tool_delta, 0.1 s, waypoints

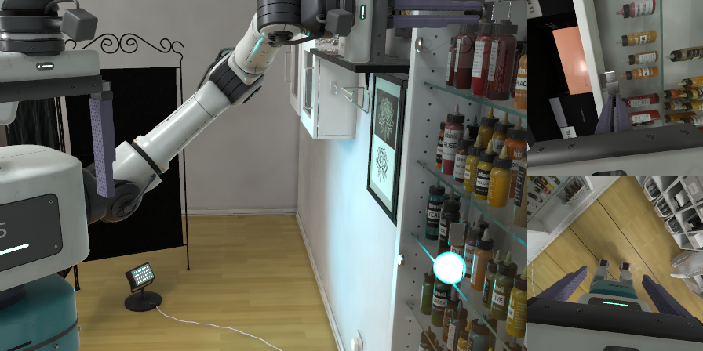R -243 199 583, 0 100 0, -70 0 -72, 128. L 280 -10 766, 100 0 6, 0 100 0, 6. Camera 1489, 0 28 96, 100 0 0

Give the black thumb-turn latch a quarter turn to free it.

R500500500 L500501499500501499494
